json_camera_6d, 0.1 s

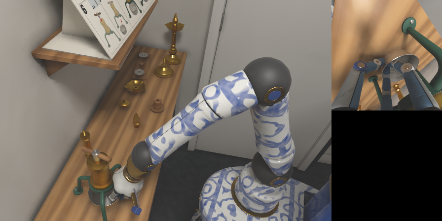R -150 268 788, -40 62 68, -90 -41 -16, 1, tips 0 -13 146, 5 2 146, -7 3 146. Base. Camera 773, 5 -72 -69
{"arm": {"position": [-0.150, 0.268, 0.788], "rotation": [-0.178, 0.673, -0.718, -0.898, -0.410, -0.162], "gripper": 0.001, "thumb": [0.000, -0.013, 0.146], "index": [0.005, 0.002, 0.146], "middle": [-0.007, 0.003, 0.146]}, "base": [0.000, 0.000, 0.000]}

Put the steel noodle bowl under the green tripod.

{"arm": {"position": [-0.150, 0.269, 0.787], "rotation": [-0.178, 0.672, -0.718, -0.897, -0.411, -0.162], "gripper": 0.000, "thumb": [0.000, -0.006, 0.143], "index": [-0.007, -0.002, 0.139], "middle": [0.004, -0.001, 0.139]}, "base": [0.000, 0.000, 0.000]}
